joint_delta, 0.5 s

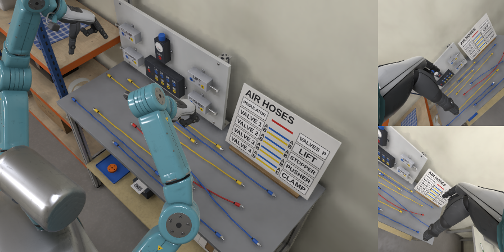R joints 127 4 -58 67 70 -115 56, 493 -25 535, 0 0 -100, 100 0 0, 72, tips 15 -12 123, 16 105 124, 6 44 74. L joints 151 42 -79 59 89 -115 18, 439 359 626, 0 0 -100, -100 0 0, 72, tips 15 12 123, 16 -105 124, 6 -44 74. Torso joints 301. Base. Camera 99 -548 1337, 40 50 -77, 78 -63 0

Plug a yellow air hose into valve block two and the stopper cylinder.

R501500500500500500500499t500500500i500500500m500500500 L461495495528493519505499t500500500i500500500m500500500
